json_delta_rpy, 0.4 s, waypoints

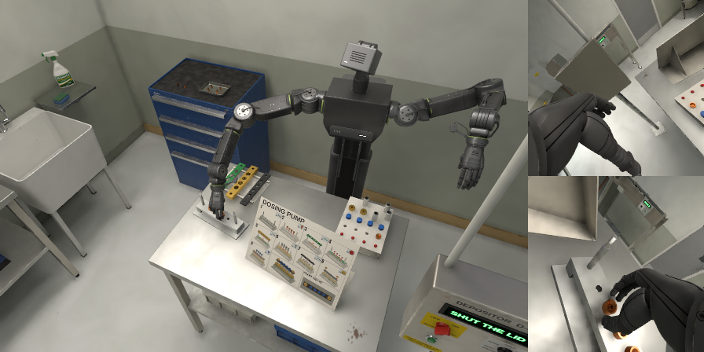R 570 -481 962, 1 0 -100, 97 25 1, 32, tips 12 17 104, 20 62 105, 5 62 105, -8 34 55, -18 33 50. L 392 412 1303, 0 0 -100, -100 0 0, 81, tips 13 10 103, 18 -89 104, 3 -90 105, -11 -90 102, -24 -88 86. Base. Camera 1384 92 2197, -64 -27 -72, -34 94 -5

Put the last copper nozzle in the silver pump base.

{"right": {"position": {"x": -3.0, "y": 6.3, "z": 53.1}, "grip": 0.38, "thumb": {"thumb_x": 0.1, "thumb_y": -0.1, "thumb_z": 0.0}, "index": {"index_x": 0.0, "index_y": 0.1, "index_z": 0.0}, "middle": {"middle_x": 0.0, "middle_y": 0.1, "middle_z": 0.0}, "ring": {"ring_x": 0.0, "ring_y": 0.3, "ring_z": 0.0}, "little": {"little_x": 0.1, "little_y": 0.0, "little_z": 0.1}}, "left": {"position": {"x": -0.1, "y": 0.3, "z": -0.1}, "rotation": {"roll": 0.0, "pitch": -0.1, "yaw": 0.0}}, "base": {"forward": -0.1, "left": -0.1, "turn_left": 0.0}}
